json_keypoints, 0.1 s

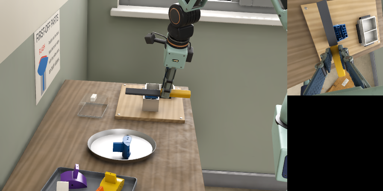R 419 -273 918, 17 -34 -93, 16 -92 36, 21. Base. Camera 215 1124 1427, 18 -92 -36, -98 -21 5
{"arm": {"points": [397.7, -232.4, 1028.9, 415.3, -254.1, 910.4, 422.0, -291.4, 925.2]}, "base": [0.0, 0.0, 0.000]}

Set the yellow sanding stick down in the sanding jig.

{"arm": {"points": [399.7, -234.5, 1028.1, 418.2, -265.2, 913.1, 421.6, -283.9, 920.5]}, "base": [-0.1, -0.3, 0.000]}
